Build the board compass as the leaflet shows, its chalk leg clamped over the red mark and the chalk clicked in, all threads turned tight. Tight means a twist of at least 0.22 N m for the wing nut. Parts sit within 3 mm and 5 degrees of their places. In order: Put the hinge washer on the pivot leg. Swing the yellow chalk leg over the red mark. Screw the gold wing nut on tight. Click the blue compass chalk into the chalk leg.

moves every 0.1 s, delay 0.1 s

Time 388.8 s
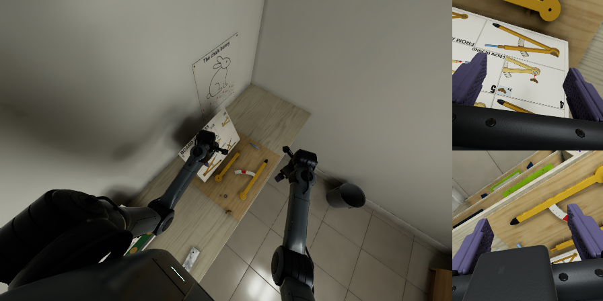C562 R576690314499600504415501447094e547634226 L479699341502600501449502414094e437651260

hold
R499497497501500500500 L501497499501500499500
R498493492502500499500 L502491498502500499500
R498488484504500498500 L505483495504500498500
R497481478507500497500 L508474492506500496500
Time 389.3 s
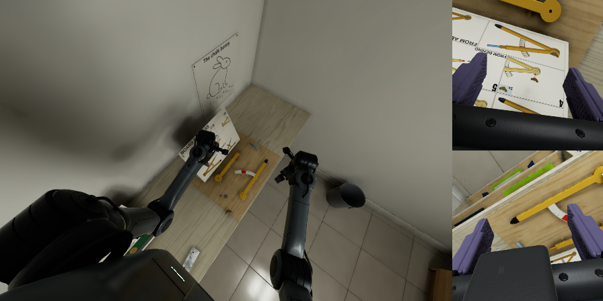C562 R575687312501600506415504447094e546636224 L480696340504600503449504414094e437652259

R495476472508500496500 L510468490508500494500
R494474470508500496500 L510465490508500494500
R494474470509500496500 L511464490508500494500
R495473470509500496500 L511463490509500494500
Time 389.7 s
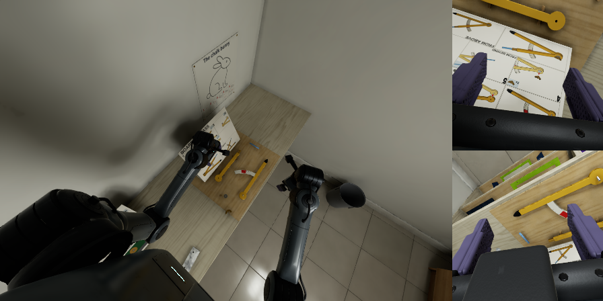C562 R573676300506598519416515449094e542645209 L484681336512598515450519416094e433652254

R495474470508500496500 L511465489509500495500
R495475472508501496500 L510467491508500495500
R496480477507501497500 L508473493506500495500
R497486484505500498500 L506482494504500497500
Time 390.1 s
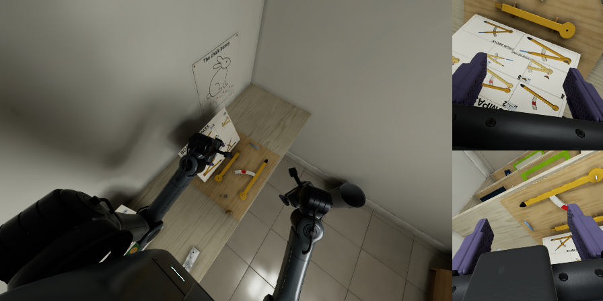C562 R571665287512594532417527452094e538650193 L488666332520594528452534419094e427652252

R499492491 L503490497502500499500
L501496500501500499500
R500500500500500500500
hold
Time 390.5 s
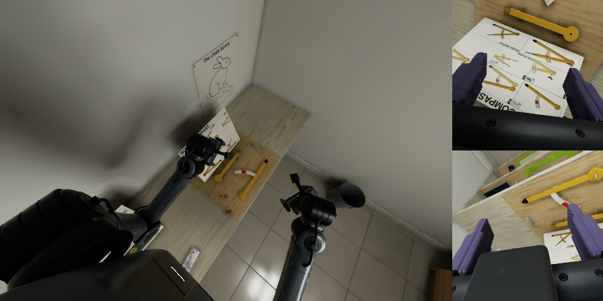C562 R571662283513593535417530453094e536651188 L490662331522593530453537420094e425652253

hold
L500500501 B501499502
B502496506
B504492512
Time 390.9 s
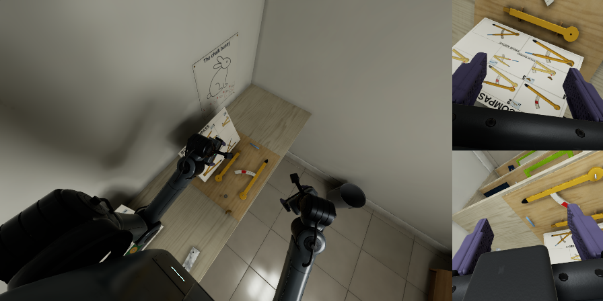C562 R570662284513593535417530453094e537651187 L490662331522593530453537420094e426652252

B506487519
B508483526
B510479532
B513475538
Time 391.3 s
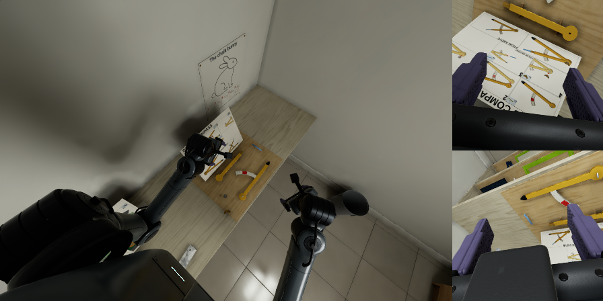C563 R571663281513593535417530452094e536652184 L490663328522593530453537420094e426653250

B515472543
B517468548
B518465553
B520462558
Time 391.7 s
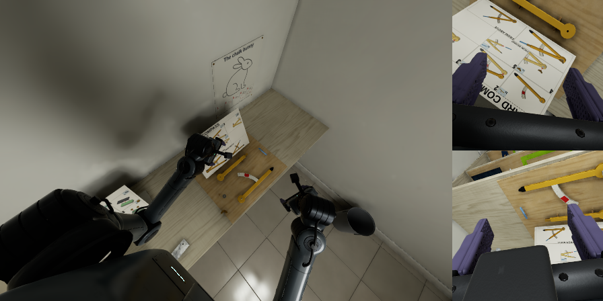C563 R569661283512593535419530449094e539650186 L486661327521593531456537418094e425651246

B522460563
B523458567
B525455570
B526452573
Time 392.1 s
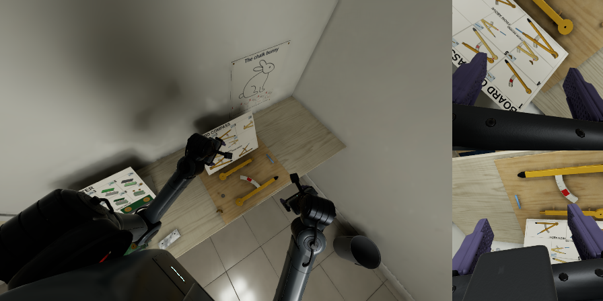C564 R572664283512593535420530448094e544653185 L488664326520593532458537418094e429654244

B527451576
B528450579
B529449581
B530447582
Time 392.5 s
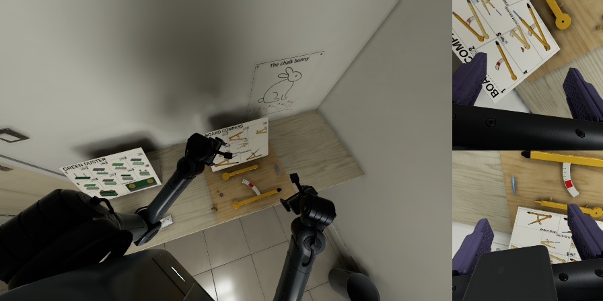C563 R573664284512593535419530449094e544653187 L490664327521593531457537418094e430654246

B530447583
B530447583
B530447583
B529447582
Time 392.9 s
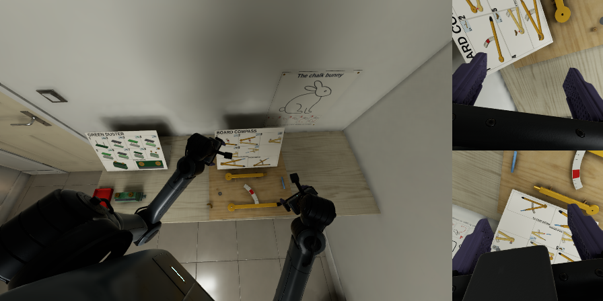C563 R567660281512593535419530450094e532649183 L484660326521593531456537419094e421650247

B529448582
B529449580
B528450578
B527452575
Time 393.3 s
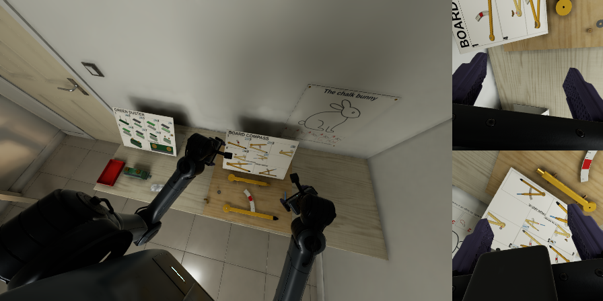C563 R571661284513593535418530451094e536650187 L489661330522593531455537419094e425651252

B526454572
B524456569
B522458566
B521460561
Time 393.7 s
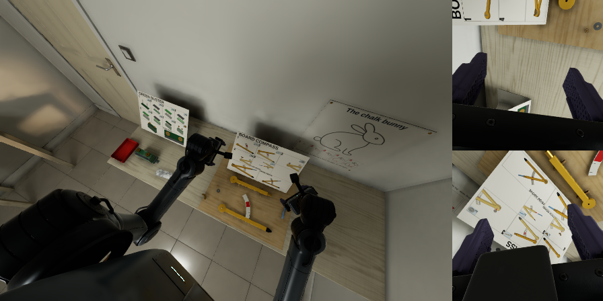C564 R574662280513593535419530450094e543651183 L491662325521593531456537419094e430652244

B520463556
B518467552
B515470547
B513473541
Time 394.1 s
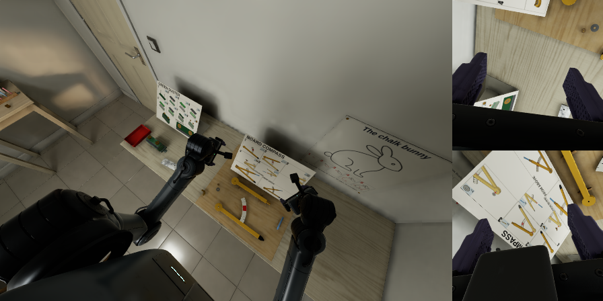C563 R570663281513593535417530452094e534652185 L488663328522593531454537420094e424653251

B512477535
B510481529
B508485523
R499500500 B505489517
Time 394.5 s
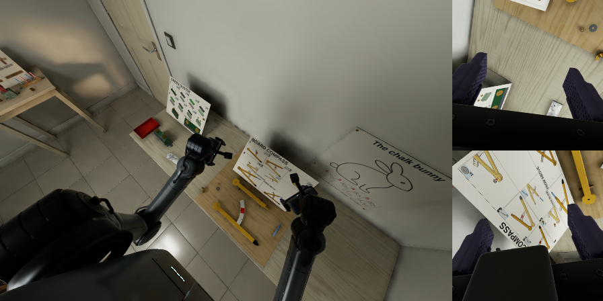C564 R572663282514593535417530453094e537652186 L491663330522593530453537420094e427652252

B503493511
hold
hold
hold
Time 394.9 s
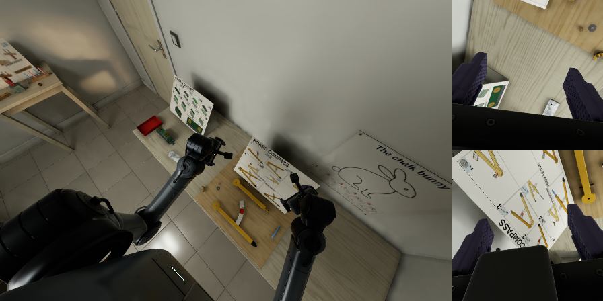C563 R568663275514593534417530454094e533652180 L487663323522593530452537420094e422652246

hold
hold
R500500501
R499501504500496498500
R499502510500490494500
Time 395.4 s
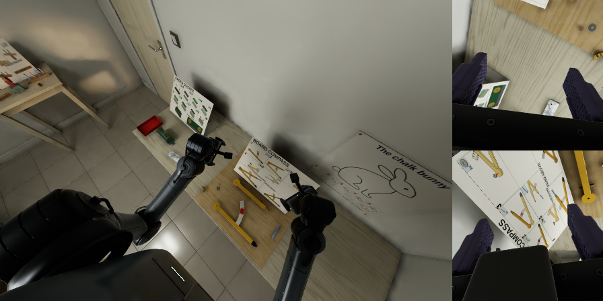C563 R567663276514593535417530453094e533652180 L487663323522593530452537420094e422652246

R498504518501483491500
R495507526501476487500
R491510532501469483500
R489513536500463480500
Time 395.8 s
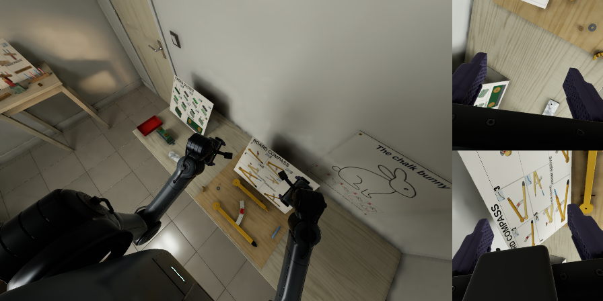C563 R566665285518590540441543431094e536651181 L487663323522593530452537420094e422652246

R484516538500458477500
R479521538500452475500e522495506
R474528534499448474500e519494507
R470534528498446474500e521493507
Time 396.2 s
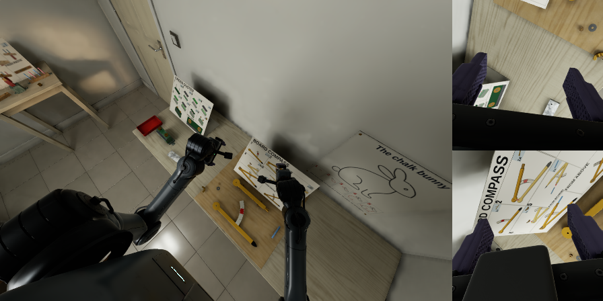C563 R556675303517583554524549416094e547648186 L487663323522593530452537420094e422652246

R471540520498444474500e524492507
R473546509497443475500e524491506
R475551498497444477500e524489506
R481553487496447481500
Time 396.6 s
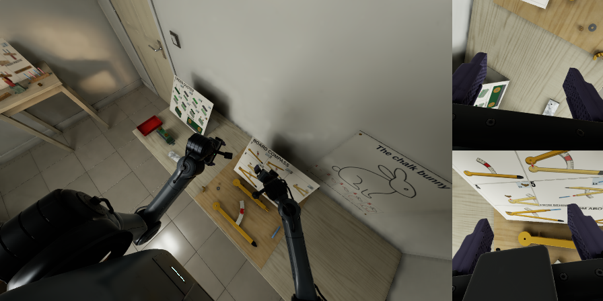C563 R546692308503582558587526459094e556645188 L487663323522593530452537420094e422652246

R489552477496449484500
R496549470496453487500
R502544465496458490500
R507537463496464493500
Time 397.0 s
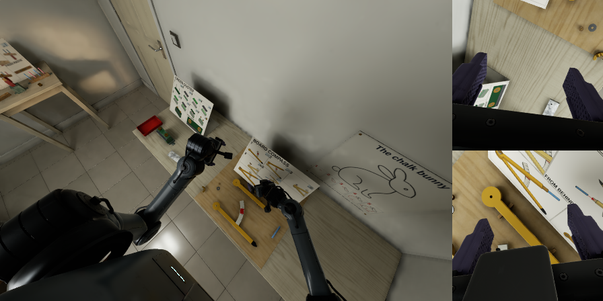C563 R541715298482586547595503530094e566640191 L487663323522593530452537420094e422652246

R510530464496470495500
R511524468496476497500
R510517475497481498500
R508511482498488499500
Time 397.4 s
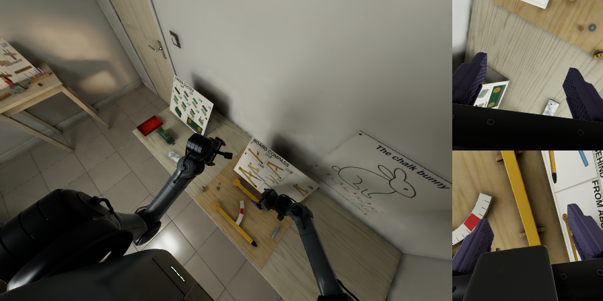C563 R546727283471590532574500567094e572636191 L487663323522593530452537420094e422652246

R505506490499494500500
hold
R500500499500499500500
hold
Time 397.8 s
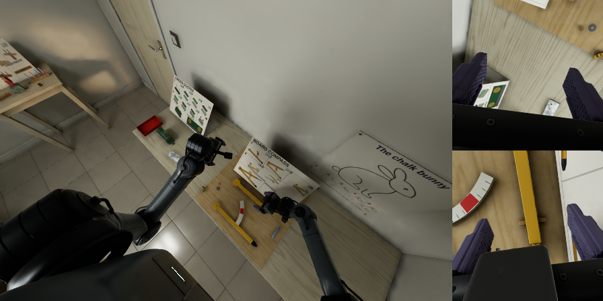C563 R547729279469590529568500574094e574635192 L487663323522593530452537420094e422652246

hold
hold
L500500500500501500500
L501501500501503501500
L503502500502506502500
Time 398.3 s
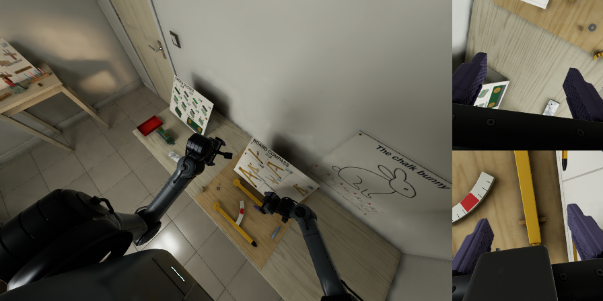C563 R547729279469591529567500574094e574635192 L487663323522593530452537421094e423652245

L505503500503509503500e497500504
L507504499503512504500e496500506
L508505499504515505500e496500505
L509506498505518506500e496499504
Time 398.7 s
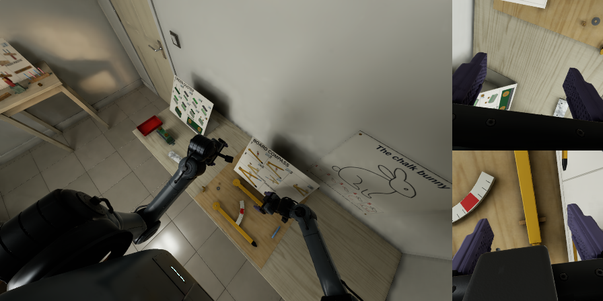C563 R547729279469591529568500574094e574635192 L490664323522593531438538432094e421652247

L510508497506521507500e495499505
L511509497507524508500e495499505
L511510497507526509500e495499506
L512512496508528510500e495499507
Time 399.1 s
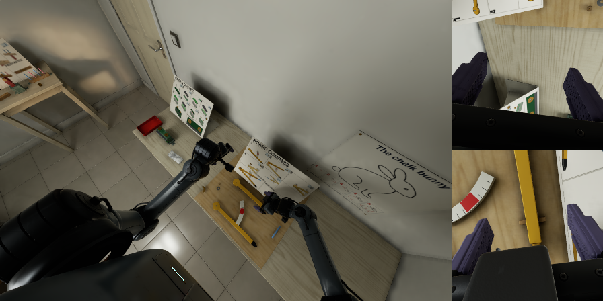C563 R547729279469591529568500574094e574635192 L494667322522592532417535456094e419652249

L513514495509531511500e494499507
L512515494509533512500e493498508
L512516492509534513500
L511518492510536514500
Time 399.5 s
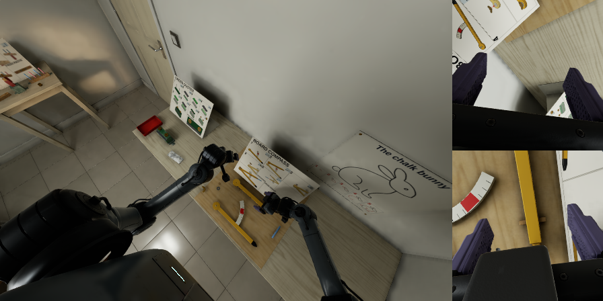C563 R547729279469591529568500574094e574635192 L499673320522592534403522503094e417651253

L510520491510537515500
L508521490510539516500
L507522490510539516500
L505524488510540516500e492497510
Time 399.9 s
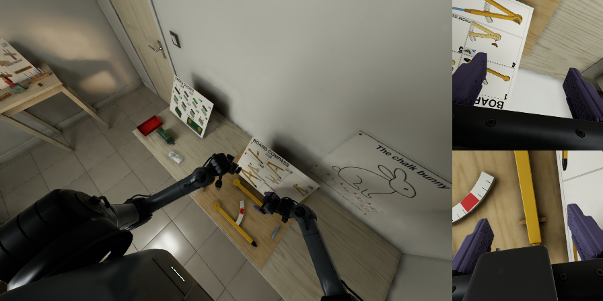C563 R547729279469591529568500574094e574635192 L503682316520591536419495558094e413650257

L502525488510540517500e493497507
L500527486510542518500e492496508
L498527488510541518500e490496510
L496527489509540518500e491496510
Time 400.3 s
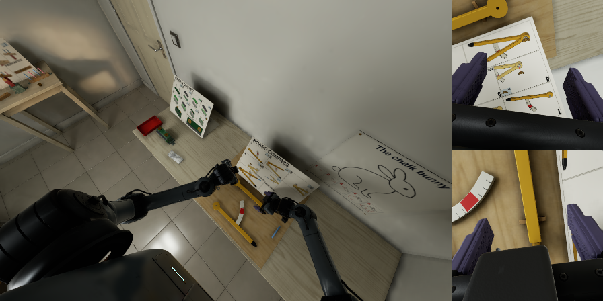C563 R548729279469591529568500574094e574635192 L505693311519591537471469591094e409648261

L494527488509540518500e491495508
L492527488508539518500e491495507
L489526488508538517500e491495507
L488525489508537517500e490495507
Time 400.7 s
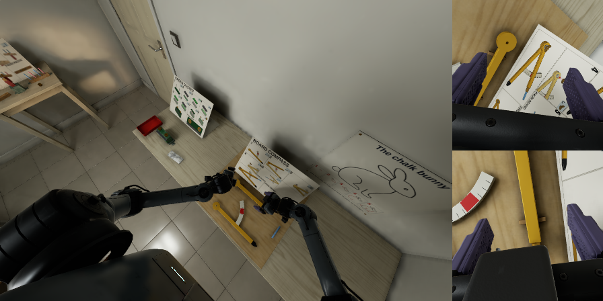C563 R547729279469591529568500574094e574635192 L502707305517591539545458579094e404645267

L486525490507535516500e492495507
L485523491506533516500e492495507
L485521492506531515500e493495507
L485521493505529514500e493495506
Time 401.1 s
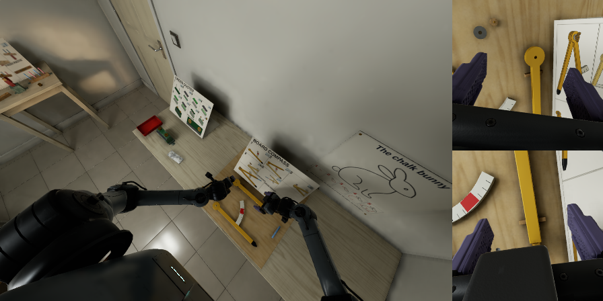C563 R547729279469591529568500574094e574635192 L496716301516590540583466544094e401643269

L484519493504527513500e493495505
L484517494504524512500e493496504
L485515495504522511500e495496504
L487513496503519509500e495496504
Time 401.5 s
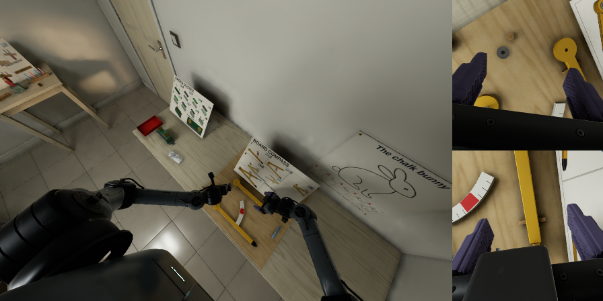C563 R547729279469591529568500574094e574635192 L488726298514591540599485499094e398641272

L489511496502516508500e496497503
L490509497502513507500e497498502
L492507498502510505500e497498502
L494505499501507503500e498498502
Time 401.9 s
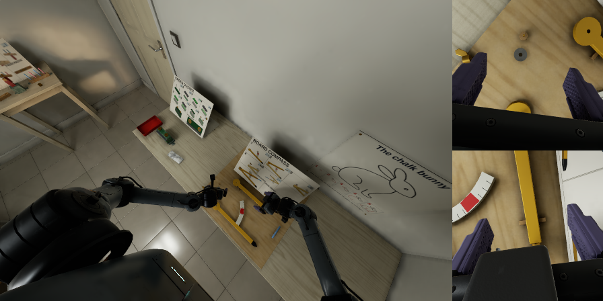C563 R547729279469591529568500574094e574635192 L484730296513591540597497476094e396640274

L497502499500504502500e498499501
L499500500500502501500
L500500500
hold
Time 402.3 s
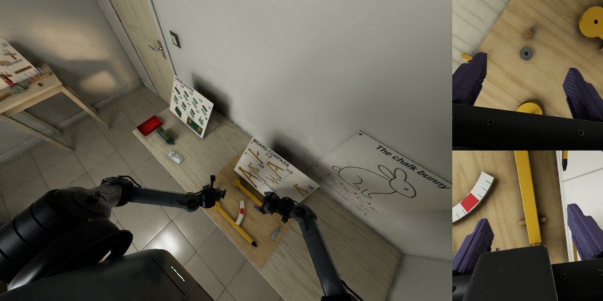C563 R547729279469591529568500574094e574635191 L482731296513591540595500470094e396639274

hold
R498505502500500500460 L501505503500500500460
R496511504500500500460 L502511506500500500460
R493516507500500500460 L503517510500500500460
R492521509 L504522512500500500460
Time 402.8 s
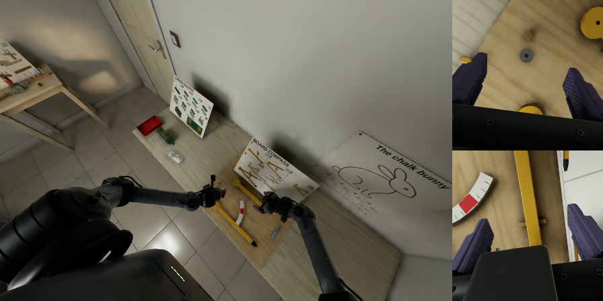C563 R546731280469591529567500574094e572635193 L483734297513591540595500470087e397640274

R490524510 L504524512500500500469
R491524509500501500460 L504524511
R493521507500501500473 L503521509
R496516504 L502516506
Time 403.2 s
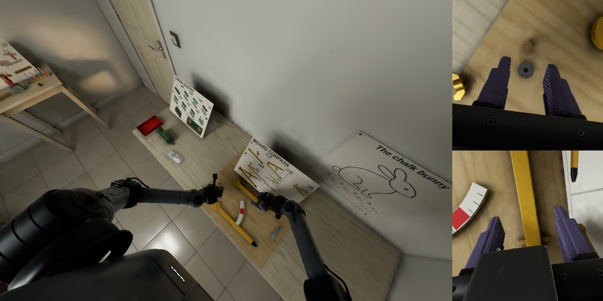C563 R542741284468590529568500574056e564636202 L484744303512591540595500470042e404643272

R498511502500500499500 L501511503
R500507500 L500507501
R500503500 L500503500
R500501500
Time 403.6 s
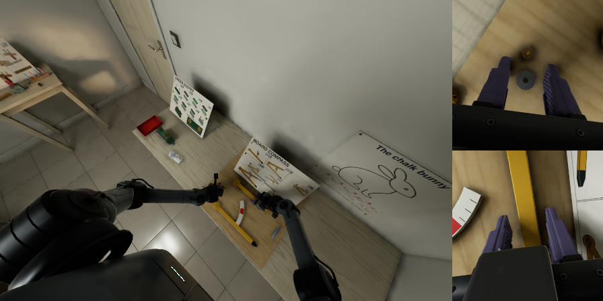C563 R541747285469591529568500573044e559636208 L485749304512591540595500470041e407644272

hold
hold
hold
hold
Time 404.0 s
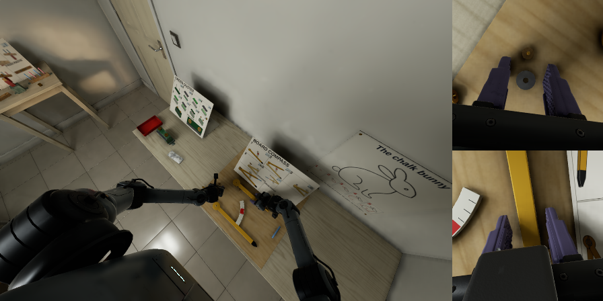C563 R541747285469591529568500573044e559636208 L485749304513591540595500470041e407644272

R500500500500500500460 L500502500500500500477
R500500500500500500460
R500500500500500500460
R500500500500500500460
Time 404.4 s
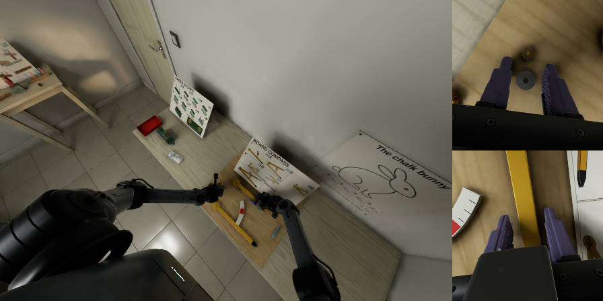C563 R541747285469591529568500573027e559636208 L485749305513591540595500470023e407644272

hold
hold
hold
R500497499500499500500 L500499500500501500496
R499494498500497500500 L499496499
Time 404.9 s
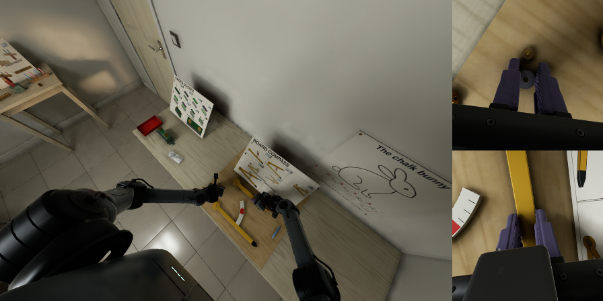C563 R541747285469591529568500573021e559636207 L485749304513591540595500470021e407644272

R494489496500494500500 L498490497500503500500
R490483493499491499500 L494484495500504500500
R483482486499488499500 L490481492500506500500e478490502
R477482481500486500500 L486480487499508500500
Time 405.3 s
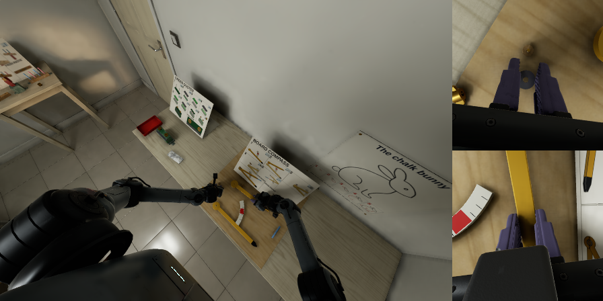C563 R538741283468591524559500580021e564636203 L483744303515591539594500465021e400641273

R472486477500485501500 L483482482499509500500
R470491477500484501500 L481486479500509500500
R472497478500484501500 L482491477501509500500
R476502480500484501500 L483495474500509500500
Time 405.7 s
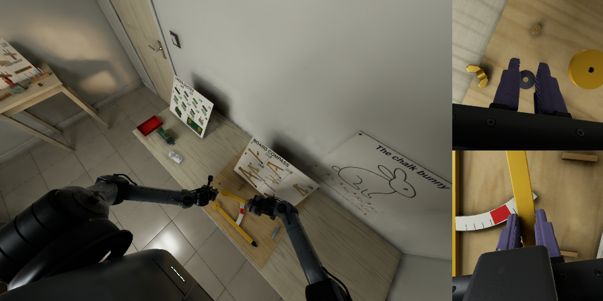C563 R527736274463591517542500591021e567637198 L477737296519591537589500454021e391637275

R482506485500486501500 L486497475500509500500
R487508491500490501500 L490498478500508500500
R494507495500494500500 L495499484500507500500
R498504498500497500500 L498500489500505500500
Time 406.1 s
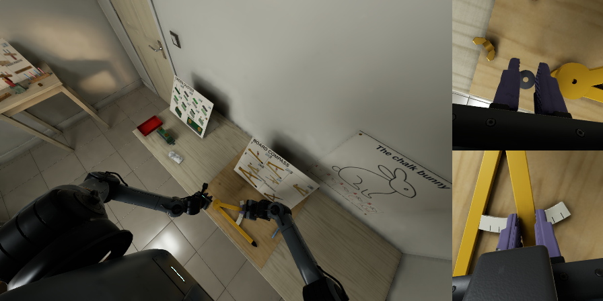C563 R519738267459591509522500598021e565637199 L471735285524591534582500443021e386632276

R500502500 L500500494
hold
hold
hold
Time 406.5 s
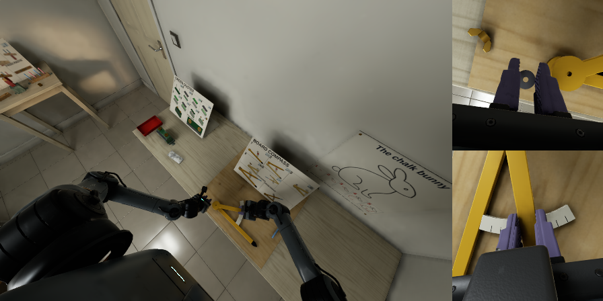C563 R518740267459591508520500598021e564637200 L470736282526591533579500439021e385632276

R500501500 L503500498
L507500494
R500502500 L511500490
R500504501 L514500488
R500505501 L515500488
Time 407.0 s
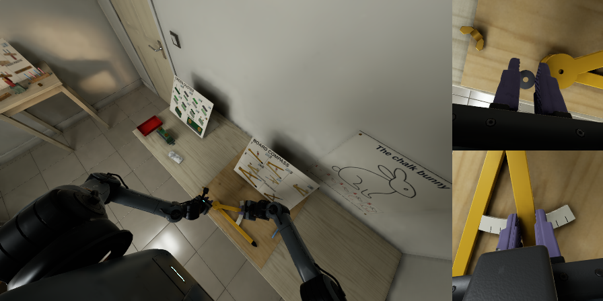C563 R518740267459591508520500598021e564637200 L473735280526591533579500439021e387634275

R500506500 L514500488
R500507500 L513502489
R500508500 L510504491
R500508500 L507506494
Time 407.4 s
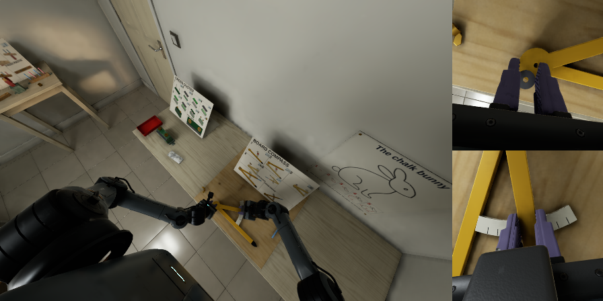C563 R518743267459591508520500598021e562638202 L479736274525591533579500439021e392638272

R500508500 L503508497
R499506500 L501507499
R500503500 L500504500
R500502500
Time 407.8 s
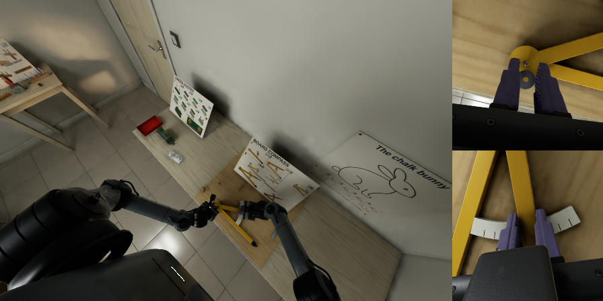C563 R518746267459591508520500598021e559638203 L481739273525591533579500439021e395640271

hold
R500500500 L500500500
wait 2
L503501504
L506501508
